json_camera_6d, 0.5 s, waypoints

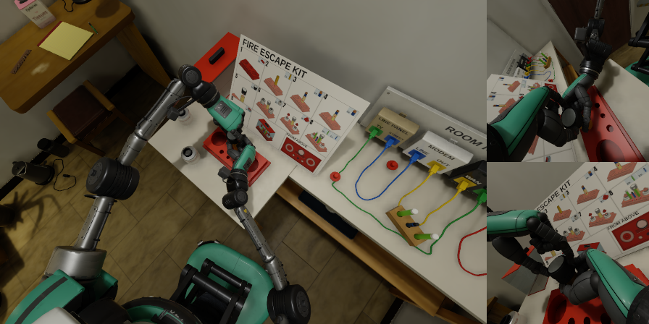R -35 -83 746, -48 -65 60, 83 -55 6, 3, tips 18 34 123, 19 56 123, 6 47 61, -10 43 56, -22 42 51. L -35 -88 696, 14 31 94, -78 -55 30, 23, tips 16 -21 124, 15 -74 125, 7 -45 63, -10 -42 56, -22 -42 51. Base. Camera 754, -13 -33 -94
{"right": {"position": [-0.035, -0.083, 0.746], "rotation": [-0.287, -0.526, -0.801, 0.832, -0.551, 0.065], "gripper": 0.003, "thumb": [0.018, 0.034, 0.123], "index": [0.019, 0.056, 0.123], "middle": [0.006, 0.047, 0.061], "ring": [-0.010, 0.043, 0.056], "little": [-0.022, 0.042, 0.051]}, "left": {"position": [-0.035, -0.088, 0.696], "rotation": [-0.607, 0.777, -0.169, -0.782, -0.546, 0.300], "gripper": 0.023, "thumb": [0.016, -0.021, 0.124], "index": [0.015, -0.074, 0.125], "middle": [0.007, -0.045, 0.063], "ring": [-0.010, -0.042, 0.056], "little": [-0.022, -0.042, 0.051]}, "base": [0.000, 0.000, 0.000]}

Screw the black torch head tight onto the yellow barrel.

{"right": {"position": [-0.035, -0.082, 0.745], "rotation": [-0.284, -0.523, -0.804, 0.831, -0.552, 0.065], "gripper": 0.000, "thumb": [0.019, 0.060, 0.111], "index": [0.020, 0.038, 0.114], "middle": [0.006, 0.045, 0.063], "ring": [-0.010, 0.044, 0.055], "little": [-0.021, 0.041, 0.051]}, "left": {"position": [-0.035, -0.087, 0.695], "rotation": [-0.560, 0.805, -0.195, -0.818, -0.498, 0.288], "gripper": 0.026, "thumb": [0.016, -0.019, 0.124], "index": [0.015, -0.075, 0.125], "middle": [0.007, -0.045, 0.063], "ring": [-0.011, -0.043, 0.056], "little": [-0.021, -0.041, 0.052]}, "base": [0.000, 0.000, 0.000]}
